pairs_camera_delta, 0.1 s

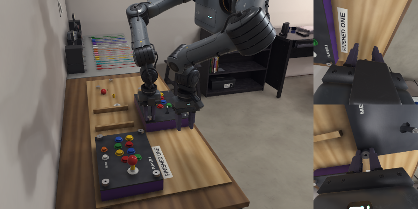R -33 56 1270, 0 89 46, 97 -12 22, 23. L 109 83 1087, 0 89 46, 97 -12 22, 40. Base. Camera 720, 0 -89 -46

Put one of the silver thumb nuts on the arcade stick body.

R: rotation rx=+0.1 ry=-0.1 rz=+0.0 grip=+15 | L: position x=+0 y=+0 z=+0 | base forward=+0 left=+0 turn_left=+0.0
